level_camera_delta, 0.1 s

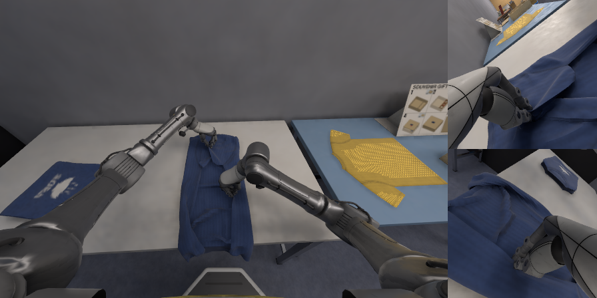R 34 606 319, 14 99 0, -99 14 -3, 0, tips 18 45 135, 26 54 136, 5 52 136, -11 51 132. L -75 598 600, 9 100 1, -99 9 -11, 0, tips 17 -42 135, 26 -54 136, 7 -55 137, -11 -52 132. Base. Head 0 46. Camera 645, 0 72 69, 100 0 0

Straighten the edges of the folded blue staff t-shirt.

R493504499500500500500t505539478i493477488m500487492r500501500 L486504498500500500501t506458478i493523489m497516491r500500500 B500500500 E500500
